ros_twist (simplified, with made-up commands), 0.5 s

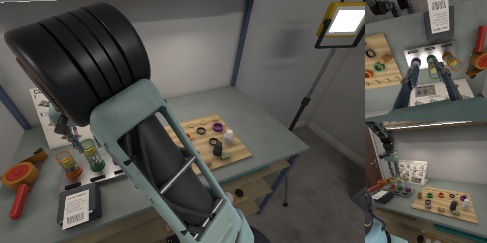R 516 261 219, 9 1 -100, -8 100 0, 49. Base. Camera -1 105 691, 71 -27 -65, -36 -93 0

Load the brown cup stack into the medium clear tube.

twist: {linear: {x: -0.033, y: -0.225, z: -0.062}, angular: {x: -0.01, y: 0.10, z: 0.00}}
gripper: {position: 0.049}
cmd_vel: {linear: {x: 0.000, y: 0.000}, angular: {z: 0.000}}
